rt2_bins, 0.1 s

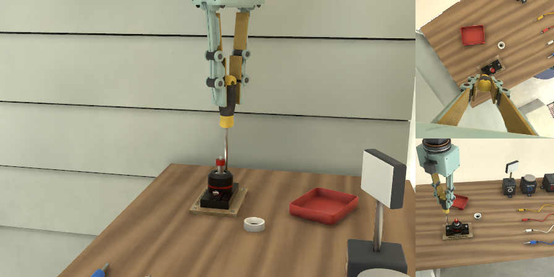R 772 -431 1061, 0 0 -100, -79 61 0, 30. Camera -237 -620 1234, 94 21 -25, 22 -98 0

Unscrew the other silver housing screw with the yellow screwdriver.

0 128 128 128 128 128 97 224
